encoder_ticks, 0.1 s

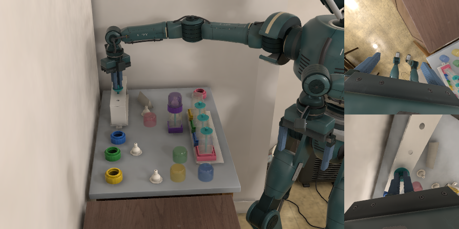R joints 80 74 -85 32 -88 85 -125, 358 -738 134, -1 0 -100, -99 12 1, 11. L joints 102 34 -86 90 -80 101 -122, 486 144 291, 0 0 -100, 0 -100 0, 110. Torso joints 409. Base. Camera 1387 555 962, -62 -60 -51, -69 72 0
2953,2895,1085,2418,1050,3020,625,11,3205,2429,1074,3075,1137,3194,661,110,409,0,0,2048

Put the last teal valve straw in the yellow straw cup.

3043,2907,1096,2438,982,3094,635,8,3205,2430,1074,3075,1137,3194,661,110,409,0,0,2048
